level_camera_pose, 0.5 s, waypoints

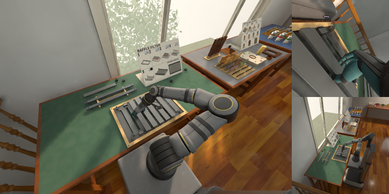R -47 624 385, -11 98 17, -85 0 -52, 34, tips 12 16 104, 18 63 105, 3 63 105. Base. Camera 652, 0 76 65, 100 0 0
R488656346489598517415500448034t500500500i500500500m500500500 B500500500

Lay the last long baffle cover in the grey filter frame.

R483645351492598517409500460043t500494500i500504500m500504500
